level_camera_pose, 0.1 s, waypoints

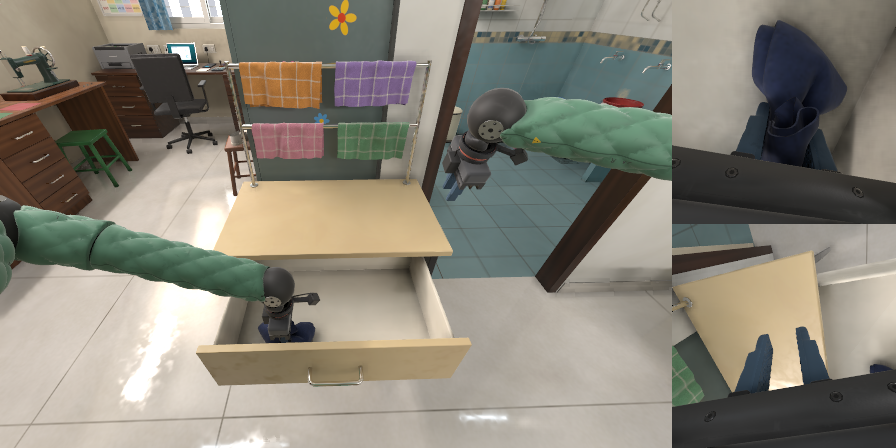R 273 353 555, -2 94 34, 2 34 -94, 26. L -138 710 386, 0 100 0, 3 0 -100, 30. Base. Head 0 39. Camera 1362, 0 64 77, 100 0 0
R568588389498594534502534406026 L466677346500600500503500400030 B500500500 E500500

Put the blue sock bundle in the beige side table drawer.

L466680347500600500503500400030
